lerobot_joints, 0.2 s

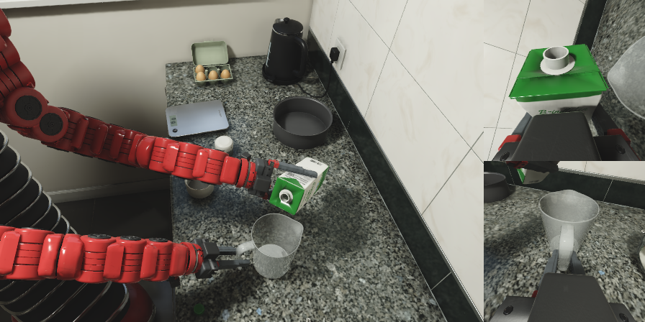R joints 3 18 -21 2 13 -7 -44, 663 297 85, 45 68 -57, 83 -55 0, 22. L joints 5 6 18 21 -4 -12 -25, 721 482 214, 83 50 -26, 3 -50 -87, 67. Torso joints 871. Camera 879 -21 891, -37 54 -75, 81 58 1
{"right_j1.pos": 2.9, "right_j2.pos": 17.9, "right_j3.pos": -20.8, "right_j4.pos": 2.2, "right_j5.pos": 12.5, "right_j6.pos": -7.1, "right_j7.pos": -44.1, "right_grip.pos": 27, "left_j1.pos": 4.7, "left_j2.pos": 6.5, "left_j3.pos": 18.0, "left_j4.pos": 21.1, "left_j5.pos": -3.9, "left_j6.pos": -12.5, "left_j7.pos": -25.0, "left_grip.pos": 84, "t1.pos": 870.9}

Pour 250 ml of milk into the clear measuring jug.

{"right_j1.pos": 3.1, "right_j2.pos": 17.8, "right_j3.pos": -21.0, "right_j4.pos": 2.3, "right_j5.pos": 12.3, "right_j6.pos": -7.2, "right_j7.pos": -44.2, "right_grip.pos": 24, "left_j1.pos": 3.0, "left_j2.pos": 6.3, "left_j3.pos": 17.1, "left_j4.pos": 19.9, "left_j5.pos": -21.4, "left_j6.pos": -10.3, "left_j7.pos": -21.6, "left_grip.pos": 71, "t1.pos": 871.1}
